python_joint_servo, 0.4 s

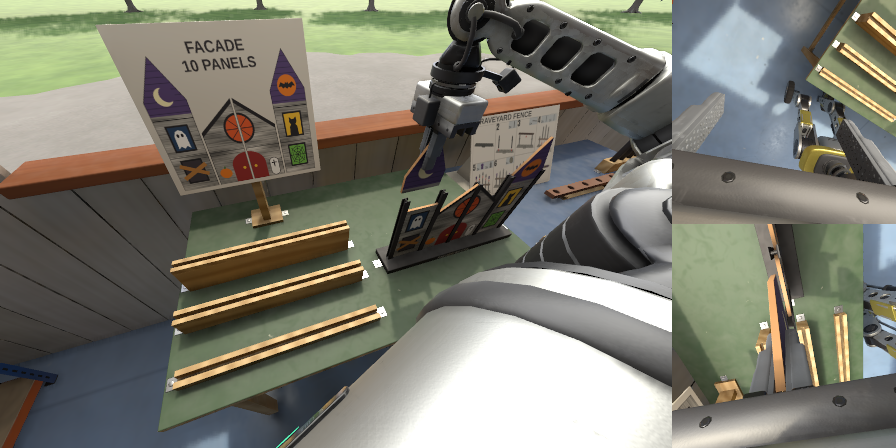R joints 92 93 -72 119 -80 108 -44, 302 -411 319, 0 1 -100, -95 32 0, 5. L joints 154 43 -126 72 -52 116 -157, 400 331 559, 0 0 -100, 0 -100 0, 110. Torso joints 477. Base. Head -37 47. Camera 104 -48 550, 55 -41 -73, -60 -80 0
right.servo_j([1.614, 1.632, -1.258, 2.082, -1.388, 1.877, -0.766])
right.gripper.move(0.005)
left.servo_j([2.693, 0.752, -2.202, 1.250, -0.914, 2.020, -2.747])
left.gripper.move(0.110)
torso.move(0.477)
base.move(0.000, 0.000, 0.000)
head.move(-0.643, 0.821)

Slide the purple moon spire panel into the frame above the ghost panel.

right.servo_j([1.592, 1.695, -1.272, 2.088, -1.408, 1.849, -0.829])
right.gripper.move(0.000)
